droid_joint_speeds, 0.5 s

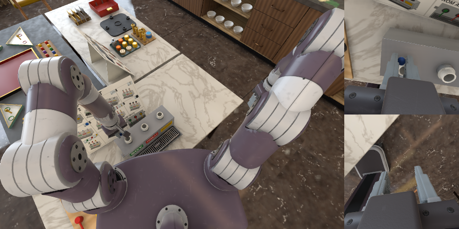R joints 45 32 4 111 0 33 -45, 331 -457 1069, -1 0 -100, 1 -100 0, 48. L joints 2 10 60 102 -8 9 38, 321 203 955, -1 2 -100, 54 -84 -2, 15. Torso joints 838. Base. Camera 5 -11 1695, 46 -7 -89, -15 -99 0

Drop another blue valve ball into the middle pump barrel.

[0.00, -0.01, 0.00, 0.01, 0.00, 0.00, 0.00, 0.48, -0.69, 0.18, -0.12, -0.30, 0.04, 0.24, 0.65, 0.86, 0.000, 0.000, 0.000, 0.000]
